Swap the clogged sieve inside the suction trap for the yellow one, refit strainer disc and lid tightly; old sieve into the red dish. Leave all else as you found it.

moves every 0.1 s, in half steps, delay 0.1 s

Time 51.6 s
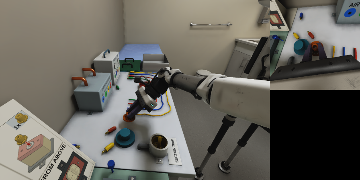C531 R492591348430569481474500597020e560525276

R575466413500452500500e541472475
R582488409500450500500e540484473
R581502411500450500500e536492474
R575508419500454500500
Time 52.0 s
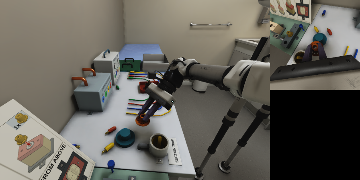C531 R507582332439569461446500584020e570519271

R554508441499466498500
R535508463499478498500
R516504481
R507502490500494500500
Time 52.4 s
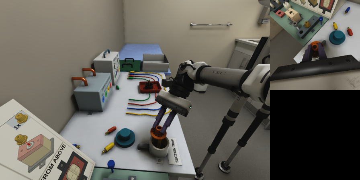C531 R519583320450569448428500569020e575519267

hold
hold
hold
R500510500
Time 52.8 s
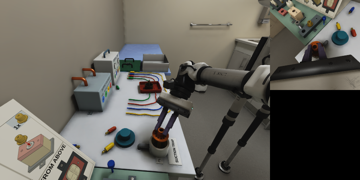C531 R520584318452569446426500567020e575519267

R500520500
R500526500
R501528502
R500530500
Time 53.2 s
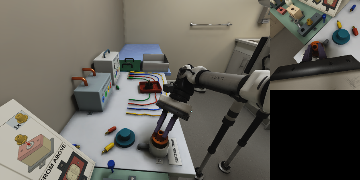C531 R520588318452569446426500567020e574521267

R500532500
R500528500
R501524502
R500514500
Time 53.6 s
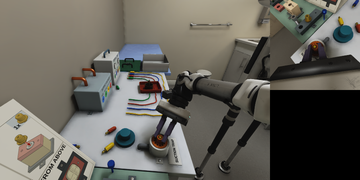C531 R520594318452569446426500567020e572524267

hold
hold
R500504500500500500513
hold
hold
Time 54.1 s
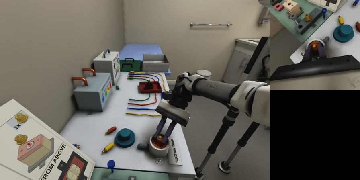C531 R520594319451569446426500567020e571525268

hold
hold
hold
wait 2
R502488503
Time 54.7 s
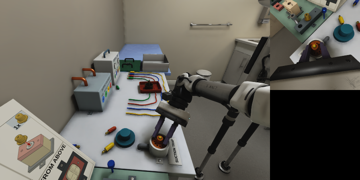C531 R520595319452569446426500567033e571525268

R507476507
R511458512
R508450514503498498534
R475450520523488491500
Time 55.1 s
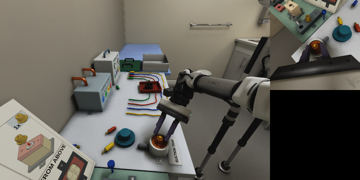C531 R521590320451569446426500567033e572523268

R438458523544478483500
R416474524555470477500
R414490525556468474500
R417508528553466471500
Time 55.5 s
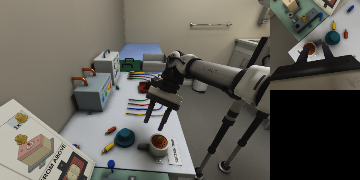C531 R511582324466585460417493555051e572526267

R418524527550466471500
R426542524544468473500
R438548520535474477500
R458540513523482484500
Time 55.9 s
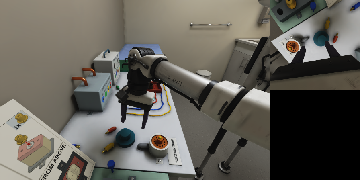C531 R495586329491599488405495532067e563537271

R476524508513490491500
R490512503505494496500
R496504501
R497502500
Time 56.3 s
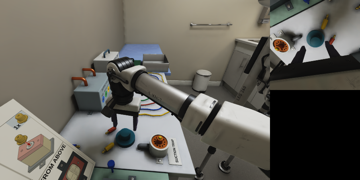C531 R489591331500600500403500522067e558543275

R497500500500500500500
R500500500
hold
hold
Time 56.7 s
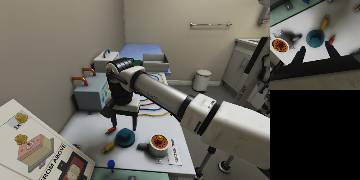C531 R488592331500600500402500522067e558543275

hold
R500518500
R500534500
R500548500
R500548500
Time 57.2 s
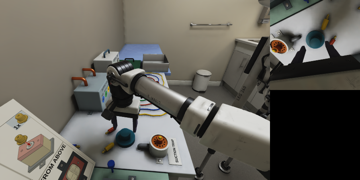C531 R489595331500600500402500522067e558545275

R500540500
R500528500
R500516500
R500506500
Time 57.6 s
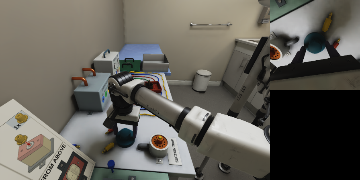C531 R488603331500600500402500522067e558549274

hold
R500498500500500500463
hold
hold
hold
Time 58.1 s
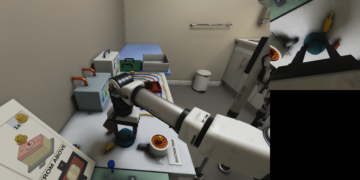C531 R488604331500600500402500522059e558549274

hold
hold
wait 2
R502476499
R506450498500498500500
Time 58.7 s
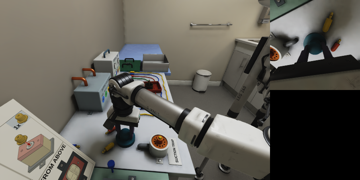C531 R489604331500600500402500522041e558549274

R521424492500490500500
R537414486500484500500
R554414478500478500500
R566424475500474500500e552450462
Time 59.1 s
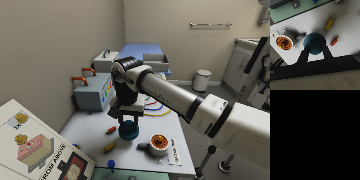C531 R494588329500600500401500514041e561542272

R582452470502466499500e567448456
R590480467502462499500
R588506468502464499500
R576518472502470499500
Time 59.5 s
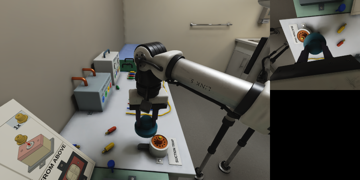C531 R510580323499600500400499491041e574533264

R553518481500478497500
R531512488499488498500
R514506495499494498500
R506502495
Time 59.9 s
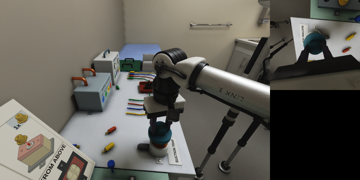C531 R520583320500600500403500478041e585533258

R503500498
hold
hold
R498520501
R500538500
